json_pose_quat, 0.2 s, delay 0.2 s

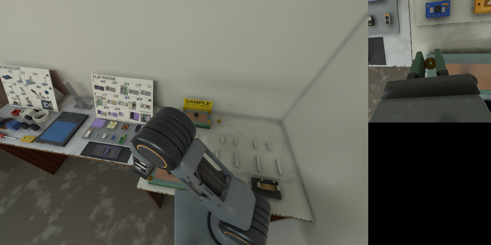R 361 304 885, 61 -5 -79, -8 -100 0, 24. Base. Camera 16 164 1583, 64 -2 -77, -4 -100 0
{"arm": {"position": [0.361, 0.304, 0.885], "rotation": [0.014, 0.945, -0.037, 0.325], "gripper": 0.024}, "base": [0.000, 0.000, 0.000]}

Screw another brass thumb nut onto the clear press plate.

{"arm": {"position": [0.365, 0.304, 0.876], "gripper": 0.014}}
